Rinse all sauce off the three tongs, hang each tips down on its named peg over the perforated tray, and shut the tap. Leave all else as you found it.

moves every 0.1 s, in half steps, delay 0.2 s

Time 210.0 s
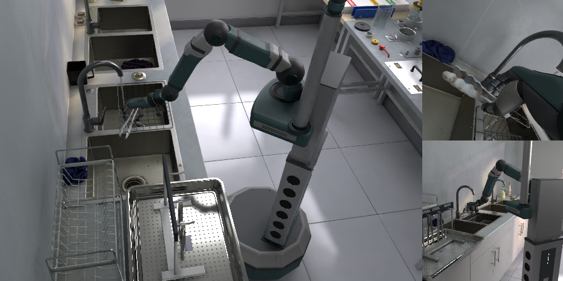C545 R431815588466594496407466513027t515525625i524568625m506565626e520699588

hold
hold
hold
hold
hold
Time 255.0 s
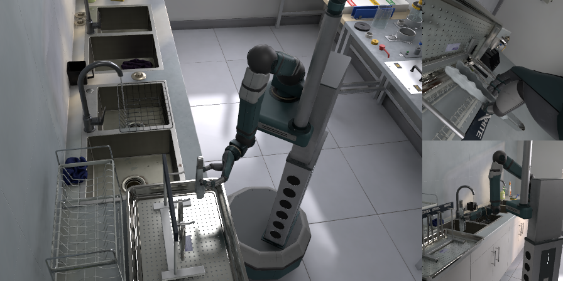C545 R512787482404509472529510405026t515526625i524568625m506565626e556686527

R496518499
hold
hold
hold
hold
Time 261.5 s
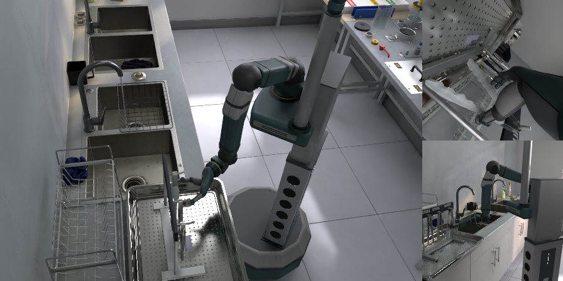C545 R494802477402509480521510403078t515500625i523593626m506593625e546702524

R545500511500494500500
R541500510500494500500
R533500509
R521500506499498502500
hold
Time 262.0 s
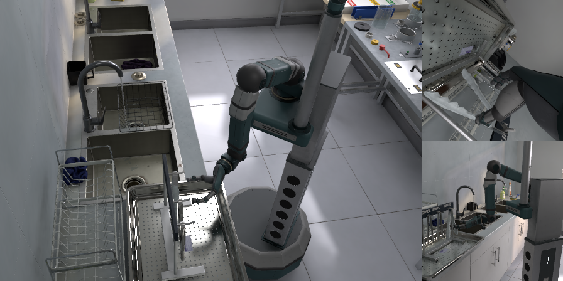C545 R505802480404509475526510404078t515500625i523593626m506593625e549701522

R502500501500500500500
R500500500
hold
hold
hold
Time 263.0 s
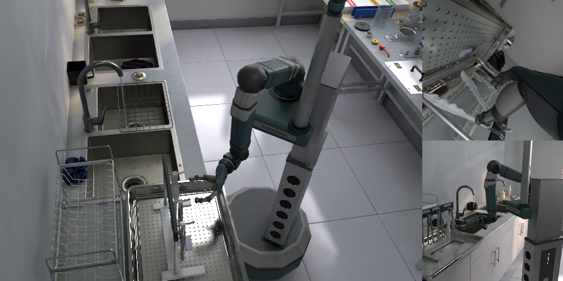C545 R507802480404509474527510404078t515500625i523593626m506593625e550702521

hold
hold
hold
R513488512
R522476525
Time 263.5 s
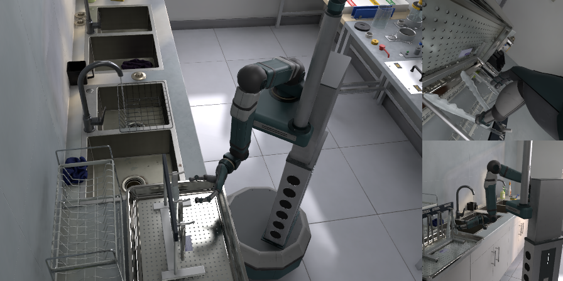C545 R507802480404509474527510404078t515500625i523593626m506593625e550702521

R507466540499504496500
R488462551500510494500
R478466548500512494500
R478474540499510496500
R487486523501506498500
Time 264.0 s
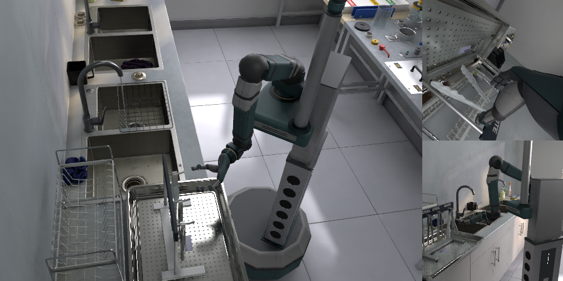C545 R508794490403512478523509403078t515500625i523593626m506593625e550694526

hold
hold
hold
hold
hold
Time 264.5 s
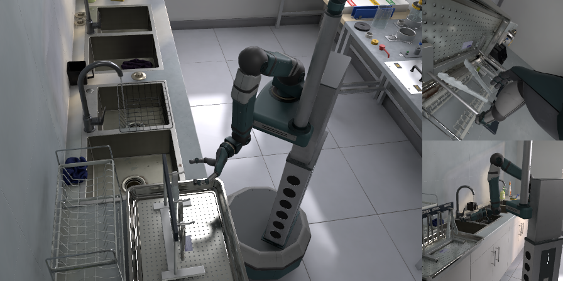C545 R506792494403513482519509402078t515500625i523593626m506593625e549689530

hold
hold
hold
hold
hold
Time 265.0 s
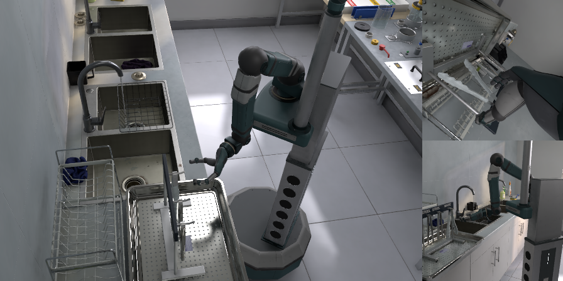C545 R506792494403513482519509402078t515500625i523593626m506593625e549690530

hold
hold
hold
hold
R512498474499494498500t500509500i500490500m500495500
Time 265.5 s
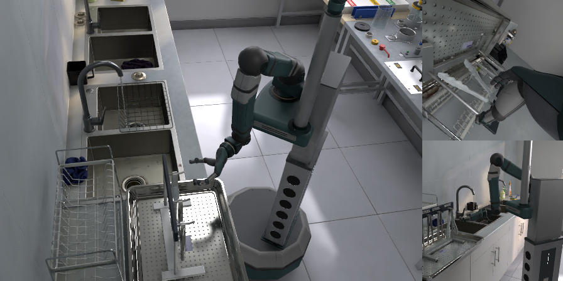C545 R506792494403513482519509402078t515500625i523593626m506593625e549690530

R523498442497488495500t500510500
R530500417496486493500t500503500i500496500m500495500
R534500402494484492500t500503500i500498500m500495500
R534500395494484492500t500501500m500499500
R529502390496484493500t501513499i500493499m500495499
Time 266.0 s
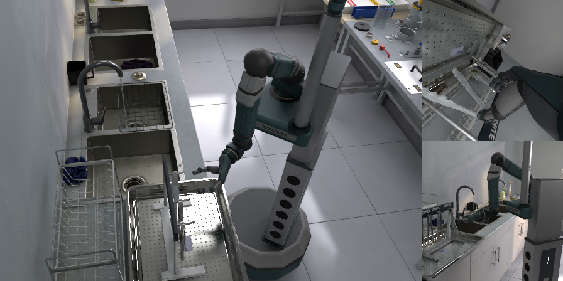C545 R510792480405517473528505404064t515508625i523585626m506588625e554689526

R522504388496486493500t500503500i500498500m500497500
R515504388496488493500t501515498i500493499m500490499
R513504387496488493500t500495500i501503500m500500501
R513504389498490493500
R511504403498492493500
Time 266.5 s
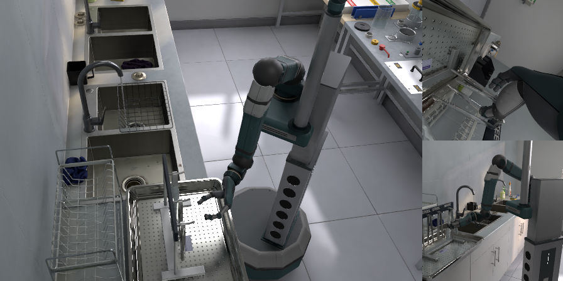C545 R515793449411521461540499408044t516519624i523578625m506579625e561692519

R509502424497494495500i500502500
R508500459
R506500485
hold
hold
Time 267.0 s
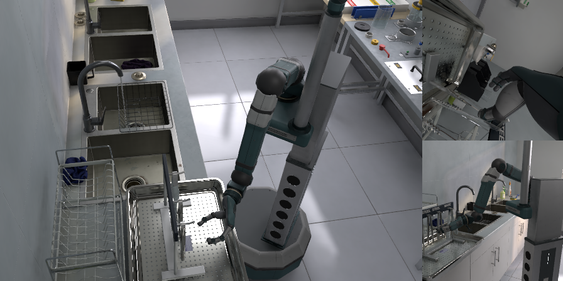C545 R517794430414524456545496411058t515511624i524583625m506583626e565699513

hold
hold
R499498502500500500500
hold
R500500500
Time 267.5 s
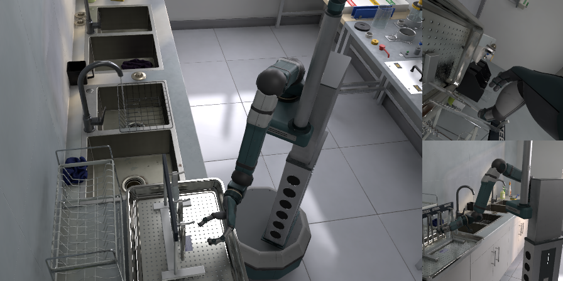C545 R518794430414524455545496411058t515511624i524583625m506583626e565699513

hold
hold
hold
hold
hold
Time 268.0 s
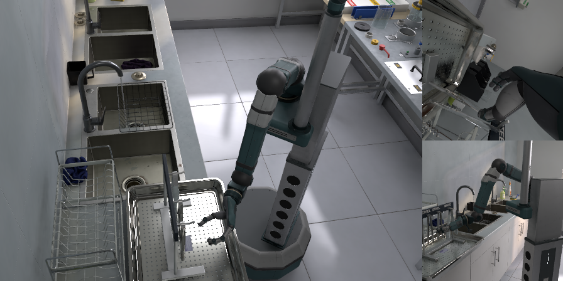C545 R517794430414524455545496411058t515511624i524583625m506583626e565699513

hold
hold
R486498498500502500500
R473498494500504500500
R461500491500506500500
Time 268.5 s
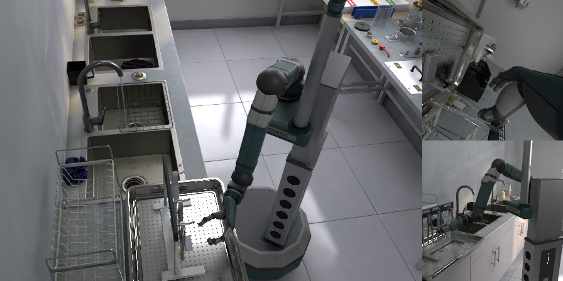C545 R517794430414524455545496411058t515511624i524583625m506583626e565699513

R455500491500506500500
R457500492500506500500
R462500493500504500500
R469500493500504500500
R471500494500504500500
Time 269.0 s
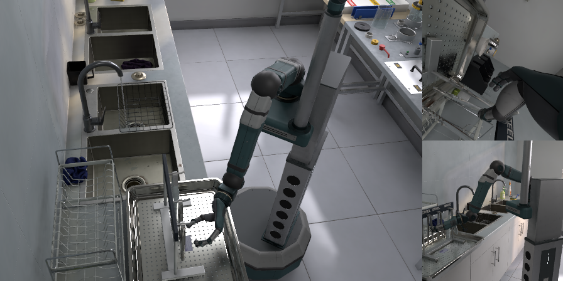C545 R506794427412524460540496409058t515511624i524583625m506583626e561702514

R476500495
R482500497500502500500
hold
hold
hold
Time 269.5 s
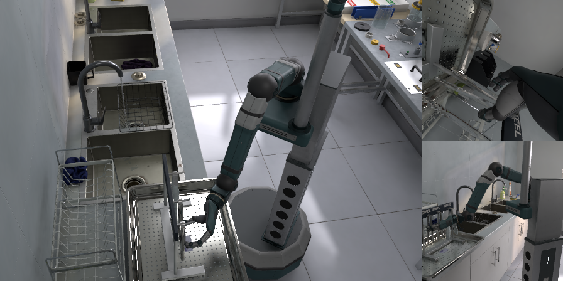C545 R499794426411524462538496407058t515511624i524583625m506583626e558704514

hold
hold
hold
hold
Rt500502500i500498500m500499500
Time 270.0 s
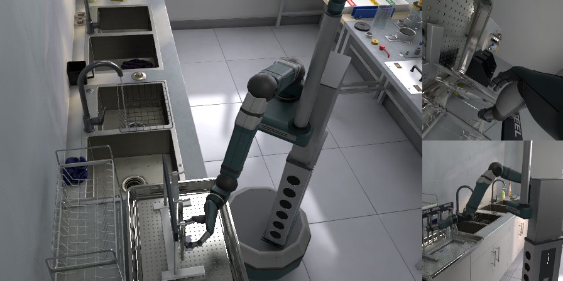C545 R500794426411524462538496407058t515511624i524583625m506583626e558704514

Rt500513500i500488500m500488500
Ri500488500
Rt500501500i500499500m500499499
Rt501510498i499495499m500495498
Rt500503500i500496500m500496500
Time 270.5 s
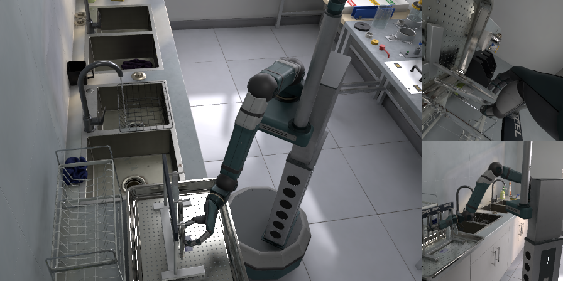C545 R500794426411524462538496408037t515521625i524573625m506573626e558704514

Rt501511498i499493499m500493499
Rt502521494i499489498m500489497
Rt502527490i498488496m500488495
Rt501514495i499493498m500493497
Rt499504500i500495500m500494500
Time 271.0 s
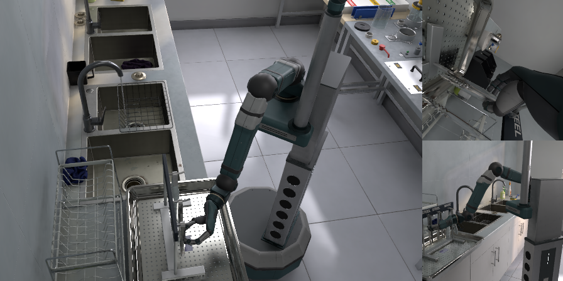C545 R500794426411524462538496408016t517535622i523565624m506565623e558704514

R498500499t499498502i501497501m500497501
R498502499t499498502i500498501
R499506502i500498500m500497500
R499508502t499501500i500499500
R500508500501500498500t500501500m500498500
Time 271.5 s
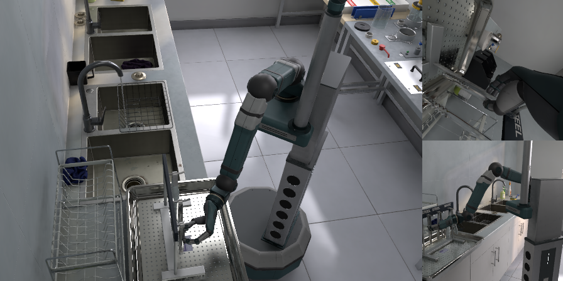C545 R499794426410524462538496407017t515532623i523563625m507564624e558705514

R500508500t501500500i500501500
R500508500t502500500
R500506500t502500500
R500504500t501500500m499499499
hold
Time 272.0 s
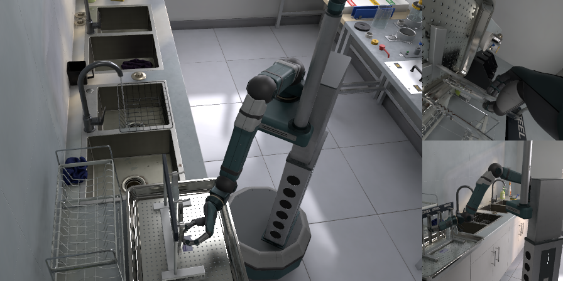C545 R499796426411525463537496407020t515529624i523564625m507564625e558706513

Rm500499500
hold
Rt501501500
hold
hold
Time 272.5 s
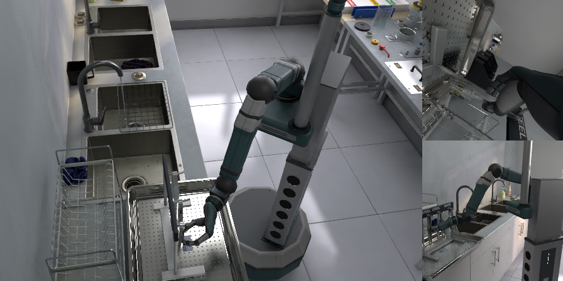C545 R499797426411525463538496407022t515528624i523564625m507565626e558707513

hold
Rt501503499
Rt502511498i500496500m500495498
Rt503521494i499491498m499490496
Rt504529489i498487496m499485493
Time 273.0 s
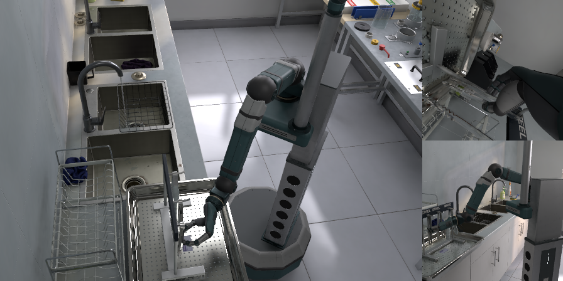C545 R499797426411525463538496407022t515528624i523564625m507565626e558707513

Rt503522491
Rt502517494i499491497m499488495
Rt502513496i500495499m499490496
Rt501509497i500499500m500491497
Rt501505498i500501500m500493497
